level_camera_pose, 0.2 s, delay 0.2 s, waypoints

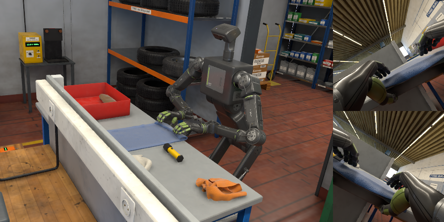R 48 807 1874, -58 58 -57, -51 -80 -31, 60, tips 15 9 124, 21 84 125, 4 84 125, -13 85 122, -28 86 109. L 130 807 1748, -76 59 -26, 51 80 32, 60, tips 15 -9 124, 21 -84 126, 4 -84 125, -13 -85 121, -27 -83 111. Base. Camera 1670, 3 36 93, 100 -8 0
R512702718442558443449420469060t500500500i500500500m500500500r500500500l500500500 L533702687424559474551580532060t500500500i500500500m500500500r500500500l500500500 B500500500

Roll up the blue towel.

R512702719442558443449420469058t500503500i500498500m500499500r500497500l500498500 L533702687424559474551580532057t500496500m500501500r500503500l499499498 B501500500
